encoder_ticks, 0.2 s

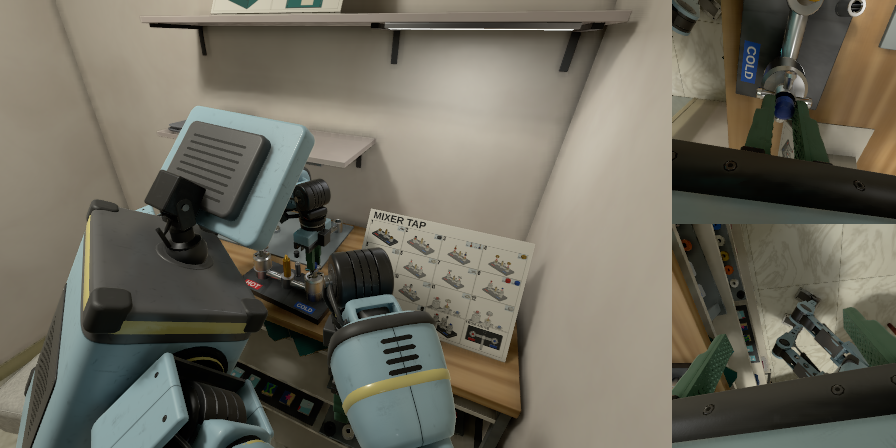R joints 156 72 -82 135 -52 110 -59, 299 -301 218, 0 0 -100, -77 -63 0, 110. L joints 134 26 -82 108 -75 99 21, 441 73 148, 0 0 -100, 89 45 0, 18. Torso joints 337. Base. Camera 99 -544 687, 48 72 -51, 83 -55 1
3826,2869,1112,3582,1454,3295,1376,110,3573,2342,1117,3274,1191,3175,2286,18,337,0,0,2048

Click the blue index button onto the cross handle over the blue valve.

3826,2869,1112,3582,1454,3295,1376,110,3570,2343,1115,3274,1190,3174,2285,8,337,0,0,2048
